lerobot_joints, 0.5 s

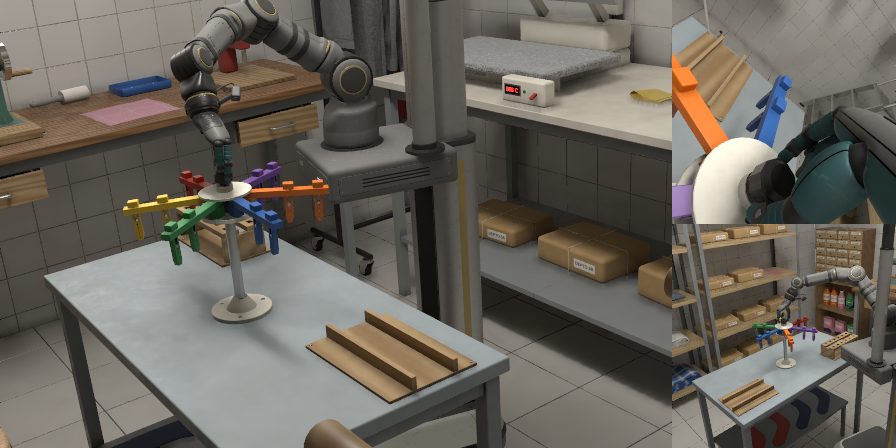R joints 0 48 60 75 -16 50 -45, 432 385 280, 1 -1 -100, -4 100 -1, 27, tips 13 12 104, 12 66 106, 5 36 62. Torso joints 581. Base. Camera 685 2015 775, -25 -90 -35, -95 30 -9
{"j1.pos": 0.4, "j2.pos": 48.2, "j3.pos": 60.3, "j4.pos": 75.5, "j5.pos": -16.3, "j6.pos": 50.0, "j7.pos": -45.3, "grip.pos": 33, "thumb_x.pos": 12.8, "thumb_y.pos": 11.9, "thumb_z.pos": 104.4, "index_x.pos": 12.5, "index_y.pos": 66.5, "index_z.pos": 105.7, "middle_x.pos": 5.5, "middle_y.pos": 36.2, "middle_z.pos": 61.8, "t1.pos": 580.7, "forward.pos": 0.0, "left.pos": 0.0, "turn_left.pos": 0.0}

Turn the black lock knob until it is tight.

{"j1.pos": -6.7, "j2.pos": 60.6, "j3.pos": 64.2, "j4.pos": 55.2, "j5.pos": -17.8, "j6.pos": 72.4, "j7.pos": -68.9, "grip.pos": 34, "thumb_x.pos": 12.5, "thumb_y.pos": 11.6, "thumb_z.pos": 104.3, "index_x.pos": 12.5, "index_y.pos": 66.4, "index_z.pos": 105.8, "middle_x.pos": 5.5, "middle_y.pos": 37.0, "middle_z.pos": 61.2, "t1.pos": 580.7, "forward.pos": 0.0, "left.pos": 0.0, "turn_left.pos": 0.0}
